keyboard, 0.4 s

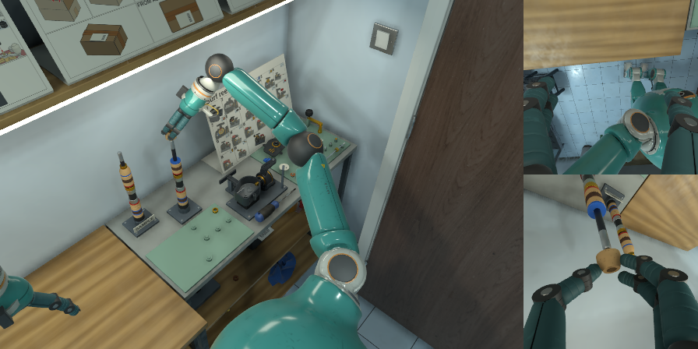R -247 715 907, -62 78 -10, -10 -20 -98, 20, tips 0 -20 145, 12 19 147, -12 16 146. L -376 662 296, 0 100 0, 77 0 64, 126, tips 0 75 145, 12 -74 147, -12 -74 147. Base. Camera 1058, 1 70 72, 100 -1 0

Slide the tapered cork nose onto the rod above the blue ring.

R> f13 k1 x15
